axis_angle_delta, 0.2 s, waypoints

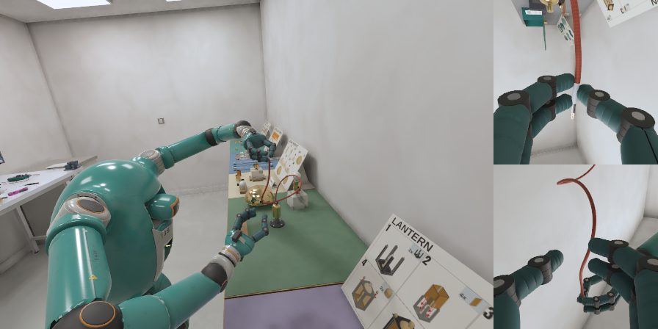R 483 -102 261, 59 77 26, -81 56 17, 24, tips 0 -21 146, 12 20 147, -12 20 147. L 532 -62 454, 28 -93 -24, 96 27 9, 1, tips 0 9 147, 12 -9 148, -12 -10 147. Base. Camera 453 -738 643, 1 95 -30, 99 -5 -10

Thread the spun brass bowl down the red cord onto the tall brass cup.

right position: 0.0 0.9 0.3; rotation: 0.88 0.44 0.15 3.4; gripper: 2.4; thumb: 0.0 0.0 0.0; index: 0.0 0.0 0.0; middle: 0.0 0.0 0.0
left position: 0.0 0.0 0.0; gripper: 0.0; thumb: 0.0 -0.8 -0.3; index: 0.0 0.7 -0.3; middle: 0.0 0.5 -0.2
